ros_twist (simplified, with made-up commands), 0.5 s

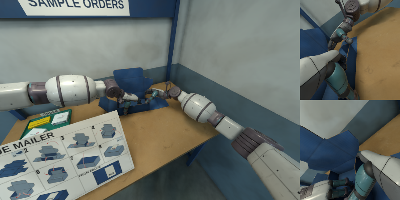R 831 88 79, -34 90 -29, 93 27 -27, 119, tips 21 -37 138, 30 153 137, 5 153 137. L 747 162 27, -3 5 -100, -71 70 6, 100, tips 21 2 154, 30 -118 154, 6 -119 155. Base. Head 3 40. Camera 224 4 567, 77 4 -64, 5 -100 0

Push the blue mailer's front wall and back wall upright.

right_twist: {linear: {x: 0.001, y: 0.005, z: 0.001}, angular: {x: 0.00, y: 0.00, z: -0.04}}
right_gripper: {position: 0.119}
right_thumb: {thumb_x: 0.000, thumb_y: 0.000, thumb_z: 0.000}
right_index: {index_x: 0.000, index_y: -0.004, index_z: 0.002}
right_middle: {middle_x: 0.002, middle_y: -0.004, middle_z: 0.005}
left_twist: {linear: {x: 0.000, y: 0.000, z: 0.000}, angular: {x: 0.00, y: 0.00, z: 0.00}}
left_gripper: {position: 0.103}
left_thumb: {thumb_x: 0.000, thumb_y: 0.000, thumb_z: 0.000}
left_index: {index_x: 0.000, index_y: 0.000, index_z: 0.000}
left_middle: {middle_x: 0.000, middle_y: 0.000, middle_z: 0.000}
cmd_vel: {linear: {x: 0.000, y: 0.000}, angular: {z: 0.000}}
head: {pan: 0.00, tilt: 0.00}
